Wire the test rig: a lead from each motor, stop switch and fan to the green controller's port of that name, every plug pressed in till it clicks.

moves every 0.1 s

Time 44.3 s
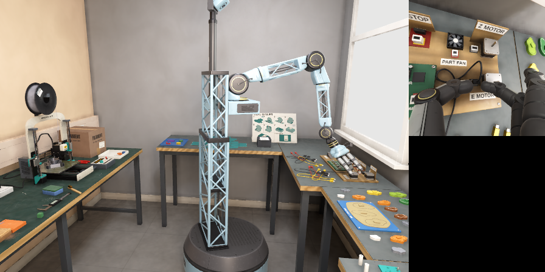C512 R729649667548581466483471406014t500480658i530609669m500518661r470610668e674480709

R500491499504506493500i500512491r500511492
R501491498509510487500i500510492r500508493
R501494498512512483500r500506495
R502497496512512484500i500505496r500504497
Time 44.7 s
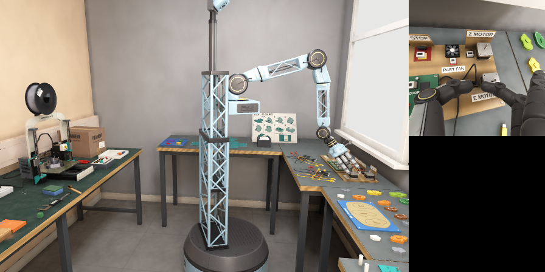C512 R730646667557576468466486407014t500480658i530620661m500518660r470622659e672478696

R504499497510509487500t500501500i500505496m500498500
R503500499506504492500t500505500m500495500r500501499
Rt500504499i500501499m500493497r500499500
Rt500500501i500501499m500499499r500502498
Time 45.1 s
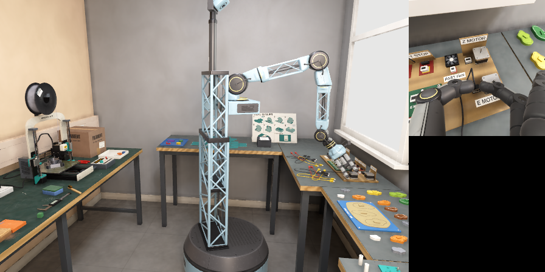C512 R731645666563572470457500409007t500483657i530623659m500514660r470622659e671480685

R500500501500500500500t500502500i500502498m500499500
Rt500504498i500500499m500493497r500502498
Rt500501500i500502498m500500501r500503497
Rt500502499m500498499
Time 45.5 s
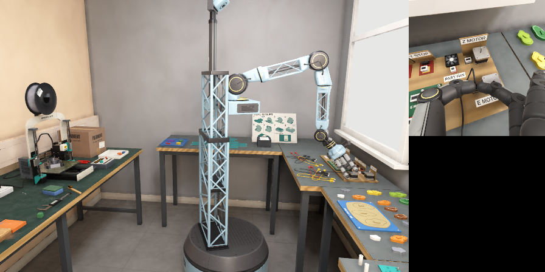C512 R731645666563572470457500410001t500485657i530620661m500510658r470620661e671480685

Rt500500501i500503497m500503502r500505496
R500502500i500505496
R500504500
R500505500
